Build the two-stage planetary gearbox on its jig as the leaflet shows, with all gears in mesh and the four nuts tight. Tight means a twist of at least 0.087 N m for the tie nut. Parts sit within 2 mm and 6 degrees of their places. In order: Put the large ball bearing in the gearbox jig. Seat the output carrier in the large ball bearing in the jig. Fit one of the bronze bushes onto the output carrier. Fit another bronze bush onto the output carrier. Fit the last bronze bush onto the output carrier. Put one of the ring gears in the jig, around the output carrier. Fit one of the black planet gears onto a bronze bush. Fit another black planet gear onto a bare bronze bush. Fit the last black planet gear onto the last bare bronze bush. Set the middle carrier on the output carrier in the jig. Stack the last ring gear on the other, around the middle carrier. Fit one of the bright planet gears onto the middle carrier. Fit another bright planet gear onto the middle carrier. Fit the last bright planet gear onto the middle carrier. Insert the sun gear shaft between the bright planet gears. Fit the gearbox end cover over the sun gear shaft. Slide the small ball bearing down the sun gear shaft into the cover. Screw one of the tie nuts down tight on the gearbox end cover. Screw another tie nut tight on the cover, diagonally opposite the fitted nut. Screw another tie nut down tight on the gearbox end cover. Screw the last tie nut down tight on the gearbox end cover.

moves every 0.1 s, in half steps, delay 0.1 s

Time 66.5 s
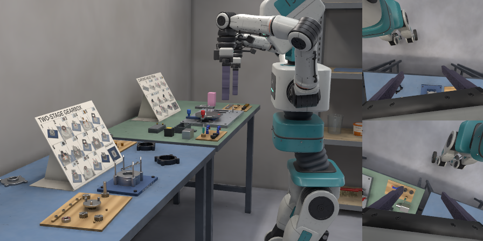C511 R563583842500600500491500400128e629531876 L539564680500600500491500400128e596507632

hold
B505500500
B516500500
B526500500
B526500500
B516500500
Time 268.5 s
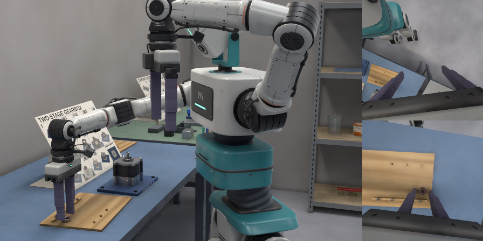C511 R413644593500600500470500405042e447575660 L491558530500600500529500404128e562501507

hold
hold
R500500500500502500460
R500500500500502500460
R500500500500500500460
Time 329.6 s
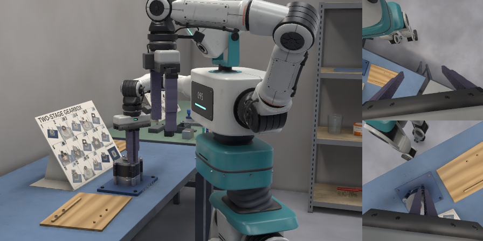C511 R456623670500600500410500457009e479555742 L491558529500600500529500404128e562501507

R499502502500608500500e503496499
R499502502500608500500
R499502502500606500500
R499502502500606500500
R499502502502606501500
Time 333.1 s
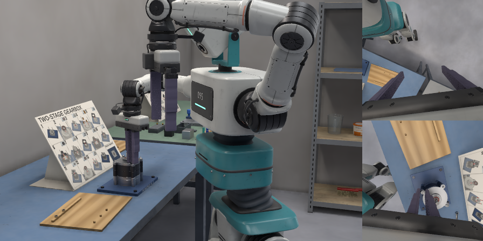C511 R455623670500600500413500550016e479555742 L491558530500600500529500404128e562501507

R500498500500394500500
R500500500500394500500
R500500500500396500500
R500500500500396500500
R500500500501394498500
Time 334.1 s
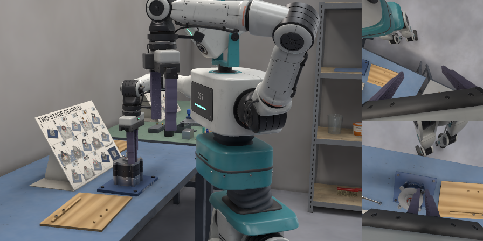C511 R455623670500600500482500402016e479555742 L491558530500600500529500404128e562501507

R500500500502402501500
R500500500502440501500e499494497
R500500500500480500500
hold
R502500501500500500484
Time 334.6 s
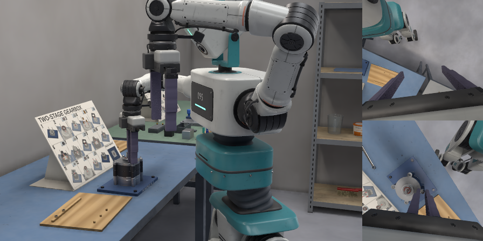C511 R455623670499600500547500412016e479555742 L491558530500600500529500404128e562501507

hold
R500500500
hold
hold
hold
R499500502500546500500
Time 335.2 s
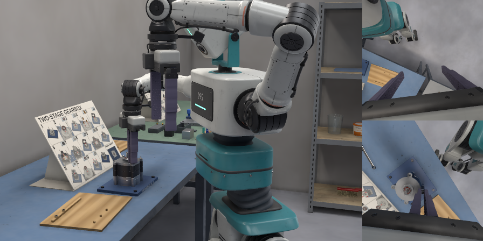C511 R456623670499600500548500412009e479555742 L491558530500600500529500404128e562501507

R499500502500590500500
R499500502500604500500
R499500502500606500500
R499500502500606500500
R499500502500606500500e501494498
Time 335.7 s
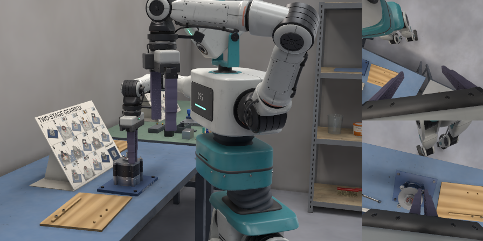C511 R456623670500600500457500410009e479555742 L491558529500600500529500404128e562501507

R499500502500606500500
R499500502500606500500
R499500502500606500500
R499500502500606500500
R499500502500606500500
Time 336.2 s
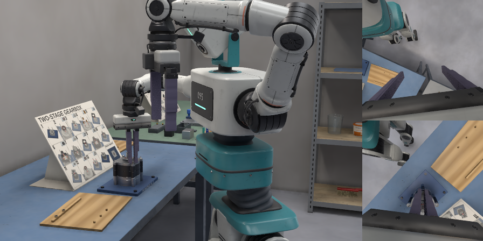C511 R456623670500600500401500488009e479555742 L491558530500600500529500404128e562501507

R499500502500606500500
R499500502502606501500e499496497
R499500502502606501500
R499500502500606500500
R499500502500606500500
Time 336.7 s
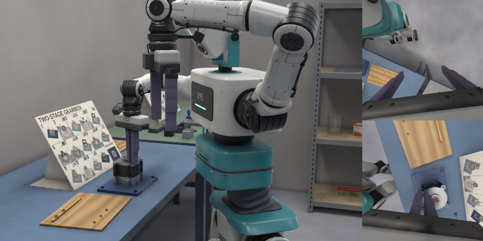C511 R456623670500600500437500578009e479555742 L491558529500600500529500404128e562501507

R499500502502606501500
R499500502502606501500e499494497
R499500502500606500500
R499500502500606500500
R499498502502606501500
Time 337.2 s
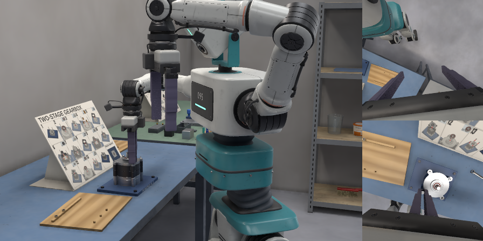C511 R456623670500600500532500595009e479555742 L491558529500600500529500404128e562501507

R499498502502604501500
R499498502500604500500
R499498502500606500500
R499498502500606500500e498494499 Le500500500
R499498502502598501510
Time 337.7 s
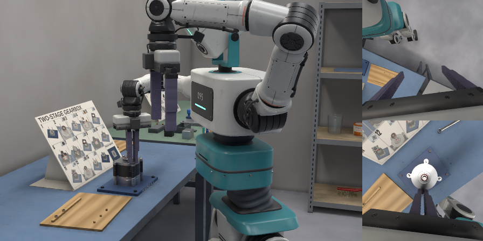C511 R456623670500600500597500524009e479555742 L491558530500600500529500404128e562501507

R499498502502562501507
hold
hold
hold
R501500498500500500500
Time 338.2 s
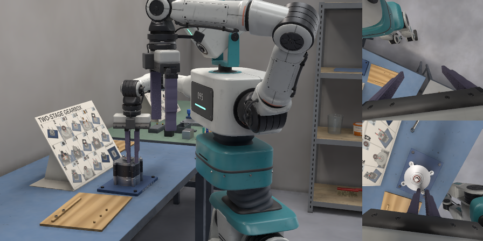C511 R455623670500600500600500496016e479554742 L491558530500600500529500404128e562501507

R501500498500492500500
R500500500500454500500
R500502500500416500500
R500502500500398500500
R500500500500394500500
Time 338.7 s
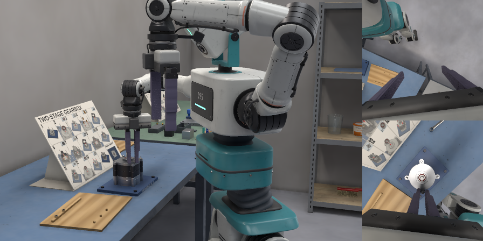C511 R455623670500600500592500539016e479555742 L491558530500600500529500404128e562501507

R500500500500394500500
R500500500500394500500e501494498
R500500500500394500500
R500500500500396500500
R500500500500396500500
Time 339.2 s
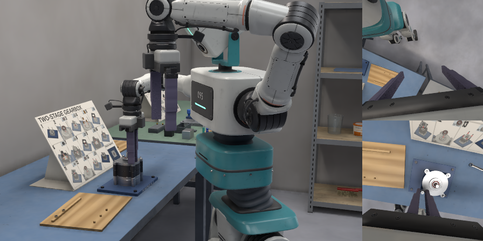C511 R455623670500600500516500599016e479554742 L491558530500600500529500404128e562500507

R498500499500394500500
R500500500500394500500
R500500500500394500500
R500500500500394500500e503496499
R500500500500394500500
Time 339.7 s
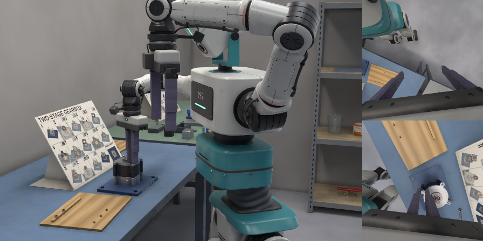C511 R455623670500600500419500559016e478555741 L491558530500600500529500404128e562501507

R500500500500394500500
R500500500500394500500
R500500500500396500500
R500500500500396500500
R500500500500394500500e503496499
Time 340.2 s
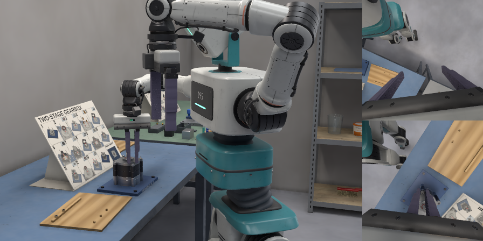C511 R455623670500600500404500473016e478555741 L491558530500600500529500404128e562501507

R500500500500394500500
R500500500500394500500
R502500501500394500500
R500500500500394500500
R500500500502394501500
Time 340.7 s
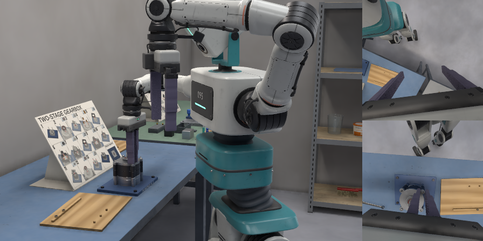C511 R455623670500600500472499404016e479555742 L491558530500600500529500404128e562500507

R500500500502396501500e497494498 Le500502500
R500500500501402498500
R500500500500438500500
hold
R500500500500498500500
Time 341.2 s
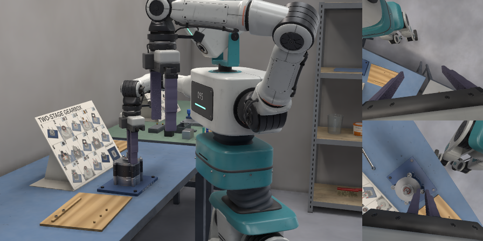C511 R456623670500600500547500412016e479555742 L491558530500600500529500404128e562501507

R500500500500500500484
hold
hold
hold
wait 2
R499500502500546500500
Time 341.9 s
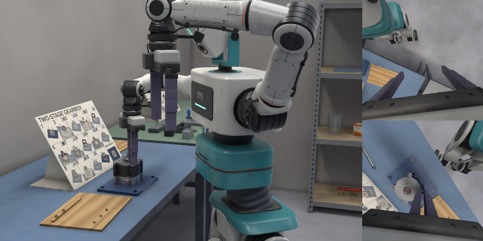C511 R456623670500600500547500412009e479555742 L491558530500600500529500404128e562501507

R499500502500590500500
R499500502500604500500
R499500502500606500500
R499500502500606500500
R499500502500606500500e498494499 Le500502500
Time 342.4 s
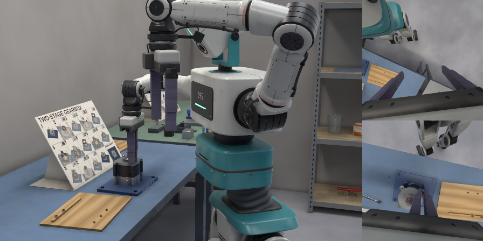C511 R456623670500600500457500410009e479555742 L491558529500600500529500404128e562501507

R499500502500606500500
R499500502500606500500
R499500502500606500500
R499500502500606500500
R499500502500606500500
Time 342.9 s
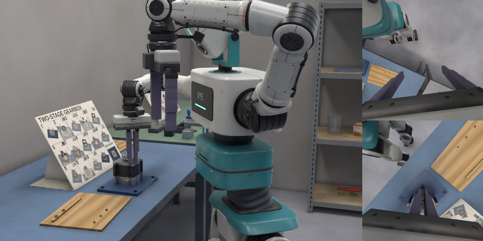C511 R456623670500600500401500489009e479555742 L491558530500600500529500404128e562501507

R499500502500606500500
R499500502502606501500e501494498
R499500502502606501500
R499498502500604500500
R499498502500604500500
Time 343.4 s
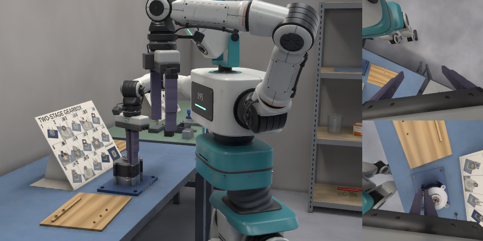C511 R456623670500600500437500578009e479555742 L491558529500600500529500404128e562501507

R499498502500606500500
R499498502502606501500
R499498502502606501500e499492497
R499498502500606500500
R499498502500606500500
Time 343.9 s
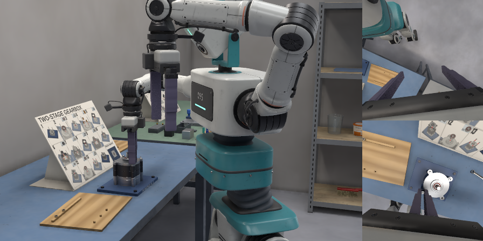C511 R456623670500600500532500595009e479554742 L491558529500600500529500404128e562501507

R499498502500606500500
R499498502502606501500
R499498502502606501500
R499498502500606500500
R499498502500598500510
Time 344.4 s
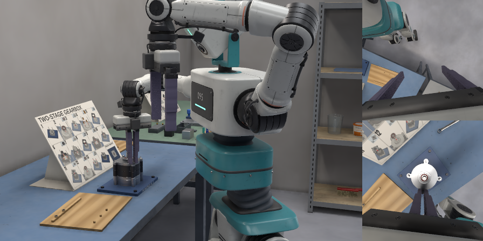C511 R456623670500600500597500523009e479555742 L491558529500600500529500404128e562501507

R499498502500560500507
R499498502502520501500
hold
R501500498500492500500
R501500498500456500500e501492498
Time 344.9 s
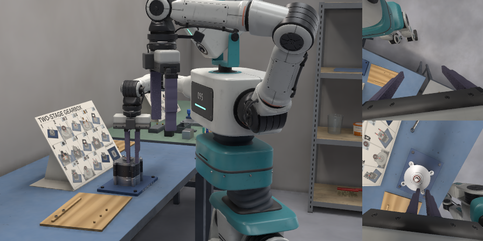C511 R455623670499600500600501497016e479555742 L491558530500600500529500404128e562501507

R500500500500416500500
R500500500500396500500
R500502500501394498500
R500500500500394500500
R500500500500394500500
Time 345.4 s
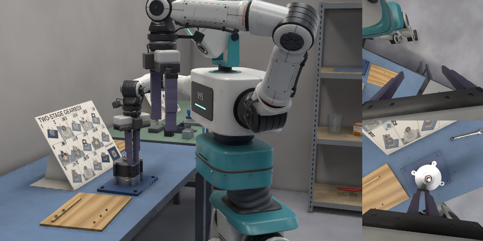C511 R455623670500600500562500578016e479555742 L491558530500600500529500404128e562501507

R500500500500394500500
R500500500500394500500
R500500500500396500500e503494499
R500500500500396500500
R500500500500394500500
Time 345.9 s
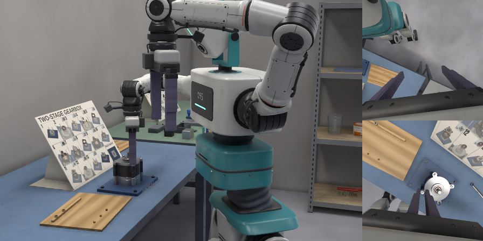C511 R455623670500600500467500595016e479554742 L491558530500600500529500404128e562501507

R500500500500394500500
R500500500500394500500
R500500500500394500500
R500500500500394500500
R500500500500394500500e503496499
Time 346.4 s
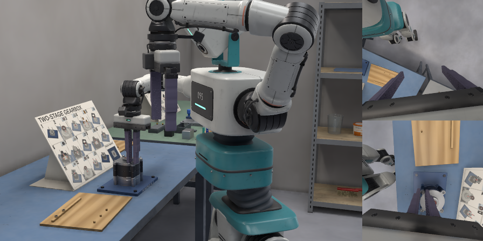C511 R455623670500600500405500532016e479555742 L491558530500600500529500404128e562501507

R500500500500396500500
R500500500500396500500
R500500500500394500500
R500500500500394500500
R500500500500394500500
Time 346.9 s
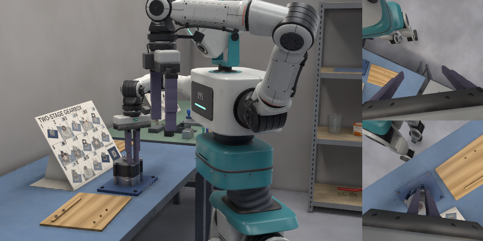C511 R455623670500600500429499430016e479555742 L491558530500600500529500404128e562501507

R500500500500394500500e498494499 Le500502500
R500500500502394501500
R500500500502394501500
R500502500501394498500
R499500502501402498500
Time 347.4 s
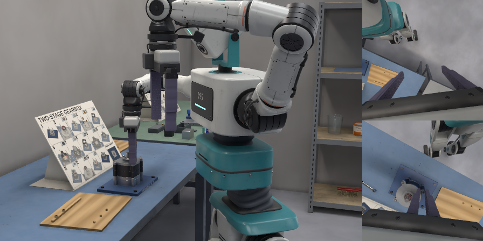C511 R456623670500600500512500401016e479555742 L491558530500600500529500404128e562501507

R500500500500440500500
R500500500500480500500
hold
R500500500500500500484
hold
hold
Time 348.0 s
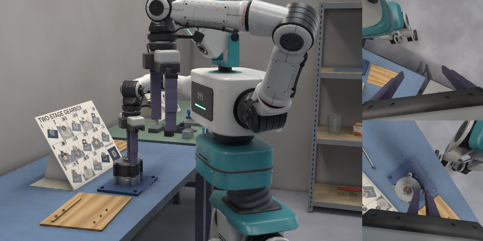C511 R455623670500600500547500412016e479555742 L491558530500600500529500404128e562501507

hold
hold
hold
hold
hold
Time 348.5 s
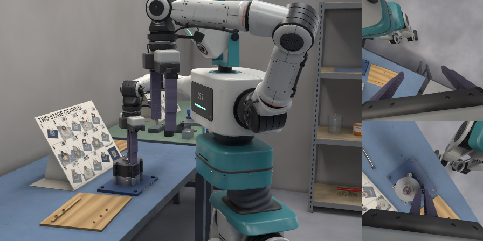C511 R455623670500600500547500412009e479555742 L491558530500600500529500404128e562501507

R499500502500546500500
R499500502500590500500
R499500502500604500500e501494498
R500500500502606501500
R500500500502606501500
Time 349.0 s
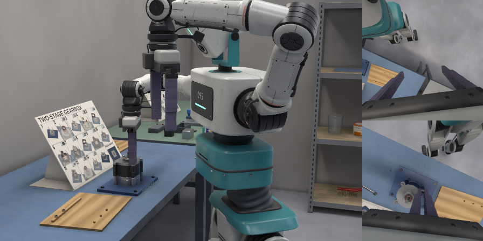C511 R455623670500600500476500403009e478555741 L491558530500600500529500404128e562500507

R500500500500606500500
R500500500498606499500
R500500500499606502500
R500500500499606502500
R500500500500606500500e500494500 Le500502500
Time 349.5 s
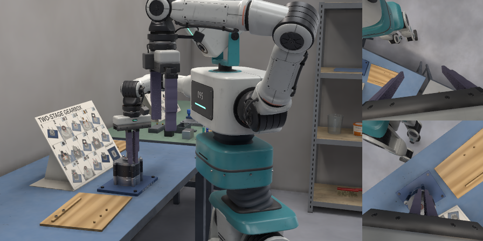C511 R455623670500600500408500460009e478555741 L491558530500600500529500404128e562501507

R500500500500606500500
R500500500500604500500
R500500500500604500500
R500500500500606500500
R498500499499606502500
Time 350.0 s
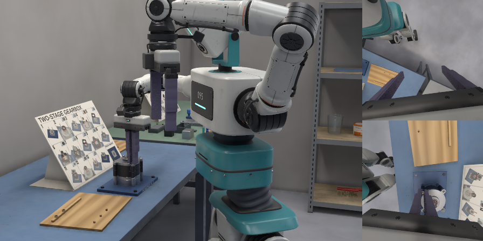C511 R456623670500600500423500564009e478555741 L491558530500600500529500404128e562501507

R497498501499606502500
R497498501500606500500e503494499
R497498501500606500500
R497498501502606501500
R497498501502606501500
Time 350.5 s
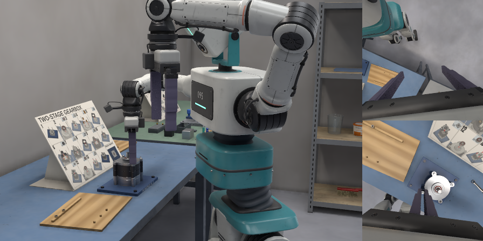C511 R456623670500600500503500600009e479555742 L491558530500600500529500404128e562501507

R499498502502606501500
R499498502501606503500
R499498502500606500500
R499498502500606500500e500494500 Le500502500
R499498502500606500500
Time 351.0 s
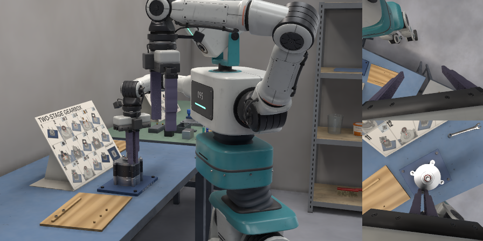C511 R456623670500600500591500542009e479555742 L491558530500600500529500404128e562501507

R499498502502598501510
R499498502502560501507
R499498502500520500500
R499498502500504500500
R500500500500492500500
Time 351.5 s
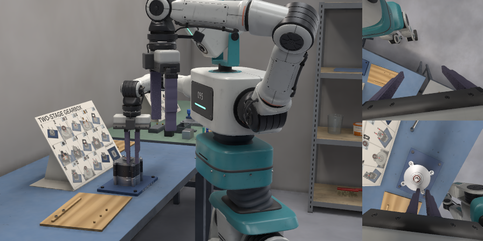C511 R455623670500600500600500495019e479555742 L491558530500600500529500404128e561501507

R500500500500454500500
R500500500500414500500
R500500500500398500500
R500502500502396501500e499496497
R500500500502394501500
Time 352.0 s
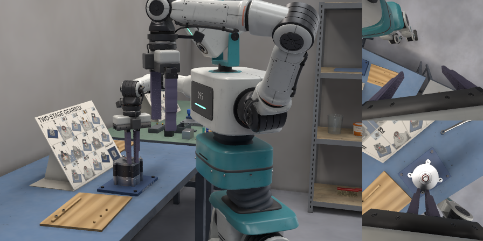C511 R455623670500600500577500564016e479555742 L491558530500600500529500404128e561501507

R501500498500394500500
R501500498500394500500
R500500500500394500500
R502500501500394500500
R500500500500396500500e500494500 Le500502500
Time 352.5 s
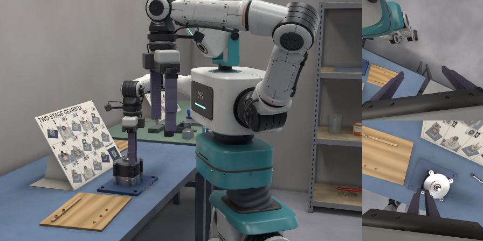C511 R455623670500600500487500599016e479555742 L491558530500600500529500404128e561501507

R500500500500396500500
R500500500500394500500
R500500500500394500500
R499500502500394500500
R499500502500394500500
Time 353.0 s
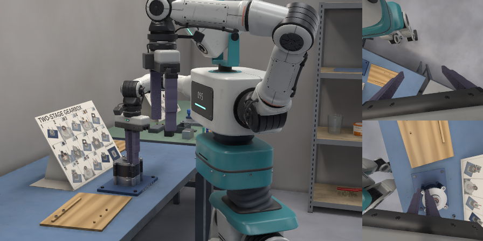C511 R455623670500600500414500551016e479555742 L491558530500600500529500404128e561501507

R500500500500396500500
R500500500500396500500
R500500500500394500500e498494499 Le500502500
R500500500502394501500
R500500500500394500500
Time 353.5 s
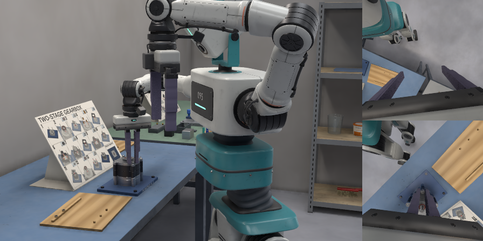C511 R455623670499600500416499446016e479555742 L491558530500600500529500404128e561501507

R500502500501394498500
R500500500500394500500
R500500500500394500500
R500500500500394500500
R500500500500394500500e499496497
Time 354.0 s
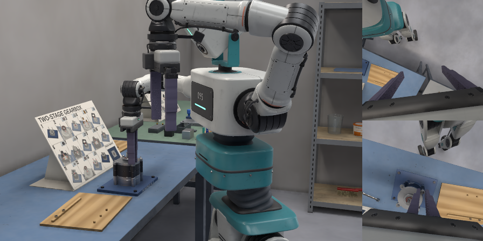C511 R455623670500600500501500400016e479555742 L491558530500600500529500404128e561501507

R500500500502402501500
R500500500502440501500
R500500500500480500500
R500500500
R500500500500500500484
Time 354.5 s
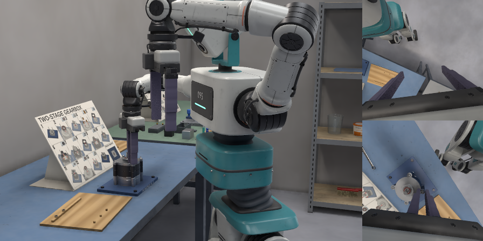C511 R455623670500600500547500412016e479555742 L491558530500600500529500404128e561501506

hold
hold
hold
hold
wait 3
R499500502500546500500
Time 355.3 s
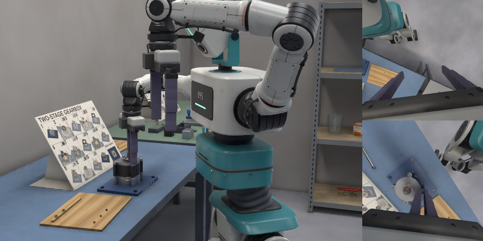C511 R455623670500600500547500412009e479555742 L491558530500600500529500404128e561501506

R499500502500590500500
R500500500500606500500
R500500500500606500500e500494500 Le500502500
R500500500500606500500
R500500500500606500500
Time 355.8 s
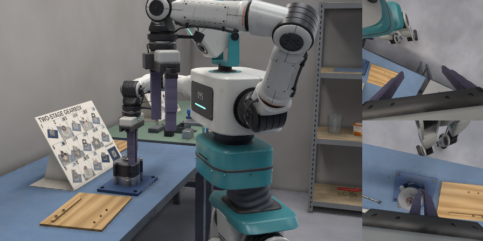C511 R455623670500600500456500410009e478555741 L491558530500600500529500404128e561501507

R500500500500606500500
R500500500500606500500
R500500500499606502500
R500500500499608502500
R500500500499608502500e502494501 Le500502500
